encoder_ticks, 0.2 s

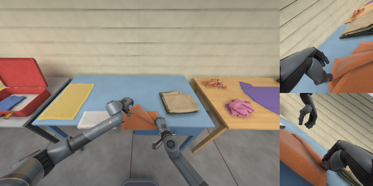R joints -18 22 -28 99 -91 -15 107, 498 -123 868, 63 10 -77, 76 12 64, 0, tips 16 38 124, 24 50 125, 6 51 126, -13 48 120. L joints 22 39 -48 106 8 -48 46, 594 78 928, 24 -9 -97, -90 35 -25, 34, tips 17 -21 123, 26 -72 125, 6 -72 124, -15 -72 121. Torso joints 747. Base. Head 0 43. Camera 133 0 1507, 73 0 -68, 0 -100 0
1842,2302,1735,3170,1013,1873,3265,0,16,38,124,24,50,125,6,51,126,-13,48,120,2299,2494,1498,3254,2139,1505,2569,34,17,-21,123,26,-72,125,6,-72,124,-15,-72,121,747,0,0,2048,2048,2537

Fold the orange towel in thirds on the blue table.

1843,2303,1735,3170,1012,1873,3267,0,21,69,110,22,31,116,6,40,120,-13,48,120,2401,2460,1472,3170,2255,1478,2514,35,17,-22,124,25,-72,125,6,-72,124,-15,-72,121,747,0,0,2048,2048,2537
